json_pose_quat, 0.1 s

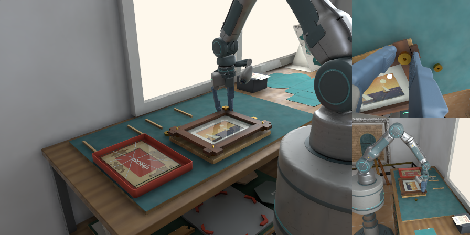R 555 -22 72, -3 -6 -100, -37 -93 6, 32. Base. Camera -416 672 557, 83 -39 -40, -45 -89 -6
{"arm": {"position": [0.555, -0.022, 0.072], "rotation": [0.031, 0.982, -0.187, -0.010], "gripper": 0.032}, "base": [0.000, 0.000, 0.000]}

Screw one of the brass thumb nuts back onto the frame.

{"arm": {"position": [0.558, -0.022, 0.071], "rotation": [0.032, 0.996, -0.088, -0.007], "gripper": 0.028}}
